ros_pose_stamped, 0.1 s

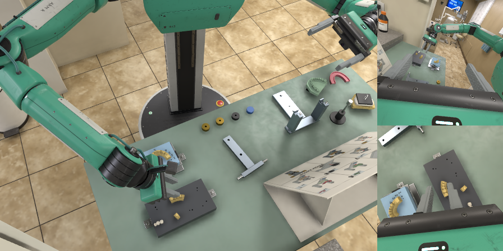R 652 -149 102, 0 53 -85, 100 -2 -1, 29. L 430 293 332, 33 -94 -7, -92 -34 20, 110. Base. Camera 954 -160 899, -52 9 -85, 17 99 0
right_pose: {position: {x: 0.6521, y: -0.1489, z: 0.1018}, orientation: {x: -0.687, y: -0.673, z: -0.193, w: 0.194}}
right_gripper: {position: 0.0288}
left_pose: {position: {x: 0.4298, y: 0.2935, z: 0.3315}, orientation: {x: 0.636, y: -0.361, z: 0.514, w: 0.449}}
left_gripper: {position: 0.1100}
base: {forward: 0.0000, left: 0.0000, turn_left: 0.000}

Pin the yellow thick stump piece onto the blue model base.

right_pose: {position: {x: 0.6713, y: -0.1492, z: 0.0968}, orientation: {x: -0.631, y: -0.726, z: -0.180, w: 0.206}}
left_pose: {position: {x: 0.4298, y: 0.2933, z: 0.3315}, orientation: {x: 0.636, y: -0.361, z: 0.513, w: 0.449}}
base: {forward: 0.0000, left: -0.0001, turn_left: 0.000}
